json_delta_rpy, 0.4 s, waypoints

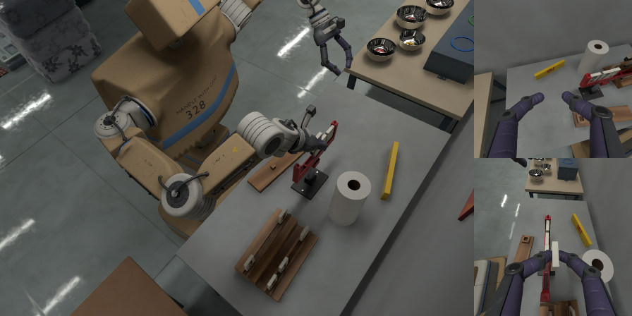R 461 19 959, 15 66 -73, 98 -17 4, 2, tips 0 -7 145, 0 11 146. L 421 298 981, 66 -25 -71, -35 -94 0, 28, tips 0 23 146, 0 -22 146. Base. Camera 625 -515 1706, -36 42 -83, 84 53 -10

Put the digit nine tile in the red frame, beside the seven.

{"right": {"position": {"x": -14.0, "y": 4.8, "z": -4.8}, "rotation": {"roll": 0.1, "pitch": 0.1, "yaw": 0.0}, "grip": 0.00, "thumb": {"thumb_x": 0.0, "thumb_y": 29.0, "thumb_z": -19.0}, "index": {"index_x": 0.0, "index_y": -43.6, "index_z": -33.5}}, "left": {"position": {"x": 0.1, "y": -0.1, "z": 0.0}, "index": {"index_x": 0.0, "index_y": -0.8, "index_z": -0.8}}, "base": {"forward": -0.1, "left": -0.3, "turn_left": 0.0}}
